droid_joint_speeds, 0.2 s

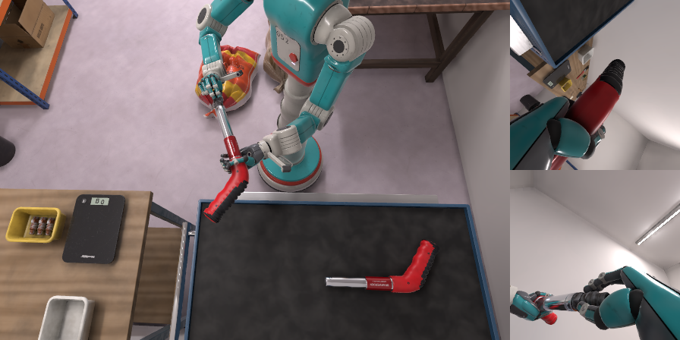R joints 33 39 -55 115 57 28 8, 338 12 1098, 43 90 0, 26 -12 96, 12, tips 10 19 82, 16 38 83, 4 44 82, -6 28 38, -14 27 34. L joints 20 2 12 114 47 -37 147, 439 172 1126, 64 -14 76, -72 23 65, 0, tips 9 -28 78, 11 -36 79, 2 -35 79, -8 -38 80, -20 -39 71. Torso joints 406. Camera 516 388 1685, -18 -28 -94, -73 68 -6

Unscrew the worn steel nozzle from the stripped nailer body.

[0.96, 0.20, -0.72, -0.69, -1.57, 0.88, 0.32, 1.00, 0.002, 0.014, -0.005, 0.000, 0.000, 0.000, 0.000, -0.006, -0.001, 0.000, 0.000, 0.000, 0.000, 0.000, 0.000, -0.01, 0.00, 0.00, 0.01, 0.00, 0.00, 0.00, 1.00, 0.000, 0.000, 0.000, 0.000, 0.000, 0.000, 0.000, 0.000, 0.000, 0.000, 0.000, 0.000, 0.000, 0.000, 0.000, 0.000]
